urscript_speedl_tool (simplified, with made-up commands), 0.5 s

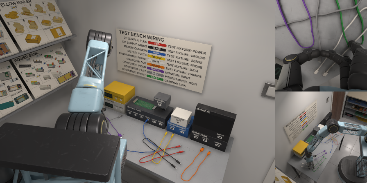R -297 962 1247, -7 100 -1, -95 -7 -29, 0, tips 0 -14 158, 30 95 176, 0 6 160, -30 95 176. Base. Camera 975, 1 52 86, 100 -2 0

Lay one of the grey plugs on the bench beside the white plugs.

speedl(in_tool([-0.001, 0.001, 0.011, -0.02, 0.01, -0.01]), a=5)
rq_move(255)
set_thumb([0.000, 0.003, 0.000])
set_index([0.000, 0.000, 0.000])
set_middle([0.000, 0.000, 0.000])
set_ring([0.000, 0.000, 0.000])
set_base([0.000, 0.000, 0.000])
